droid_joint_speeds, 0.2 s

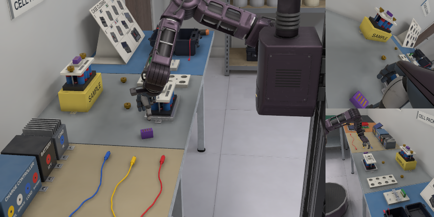R joints 116 5 -131 105 87 -81 151, 482 -48 872, 3 0 -100, 52 -85 2, 56, tips 13 5 104, 20 74 105, 6 74 105, -8 33 55, -18 33 50. Torso joints 578. Base. Camera 158 1213 1562, 18 -87 -46, -98 -18 -5

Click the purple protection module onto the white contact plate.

[-0.09, -0.24, -0.14, -0.39, 0.46, 0.04, 0.17, 0.30, 0.000, 0.000, 0.000, 0.000, 0.000, 0.000, 0.000, 0.000, 0.000, 0.000, 0.000, 0.000, 0.000, 0.000, 0.000, -0.001, 0.000, 0.000, 0.00]
